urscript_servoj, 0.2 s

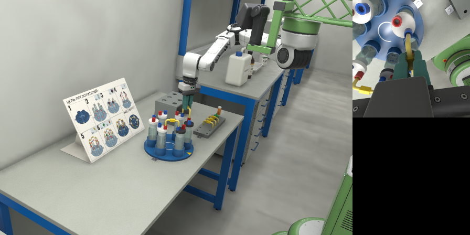R joints 33 94 -109 129 81 -72 122, 725 152 1013, 0 0 -100, -43 -90 0, 12. Torso joints 527. Base. Camera 80 1342 1583, 46 -78 -42, -83 -54 10
servoj([0.5684, 1.6436, -1.9074, 2.2474, 1.4156, -1.2617, 2.1331])
rq_move(223)
set_torso([0.527])
set_base([0.000, 0.000, 0.0000])

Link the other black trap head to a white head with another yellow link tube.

servoj([0.5666, 1.6325, -1.9198, 2.2421, 1.3997, -1.2580, 2.1339])
rq_move(234)
set_base([0.000, 0.000, -0.0002])
